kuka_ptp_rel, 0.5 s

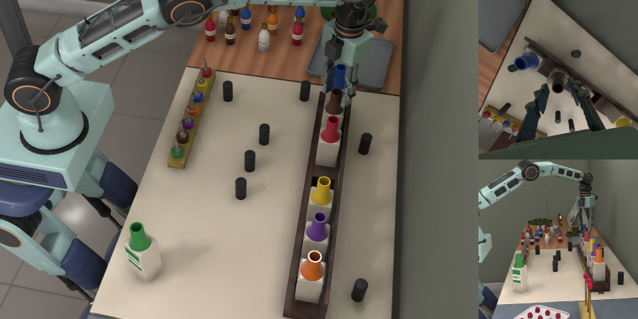R joints -14 54 19 53 -15 75 -21, 632 254 963, 0 1 -100, 77 -64 -1, 48. Torso joints 340. Base. Camera 606 -750 1903, -13 62 -77, 98 20 0

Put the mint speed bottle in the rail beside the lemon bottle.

PTP_REL {A1 5.32, A2 -11.42, A3 0.69, A4 15.05, A5 1.88, A6 -3.58, A7 -0.81}
